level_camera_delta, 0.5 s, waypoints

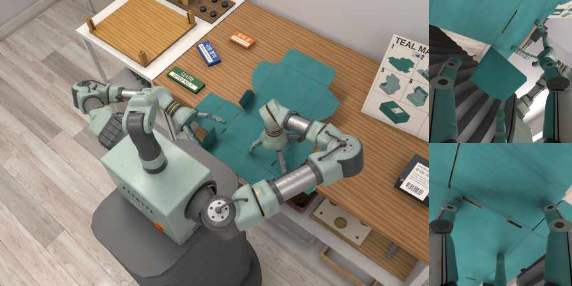R 59 1332 833, 0 100 0, -66 0 -75, 142, tips 0 -83 146, 71 41 146, -71 41 146. L -173 1293 894, 72 34 -60, 69 -38 61, 142, tips 0 82 147, 71 -41 147, -70 -41 147. Base. Camera 1346, -10 83 56, 99 12 0

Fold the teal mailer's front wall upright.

R501513500500501500491t500505502i484494505m509492504 L534489472491492508500t500499500i500500500m500499500 B500500500
